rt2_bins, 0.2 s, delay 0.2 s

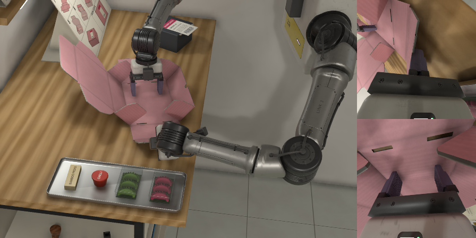R 558 11 17, -1 13 -99, -100 -10 0, 76. L 526 315 33, 7 -70 -71, -7 71 -70, 0. Base. Camera 664 1615 1123, -11 -79 -60, -99 10 5

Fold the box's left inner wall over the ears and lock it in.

0 128 128 128 128 128 128 48 128 128 128 128 128 128 254 128 128 128
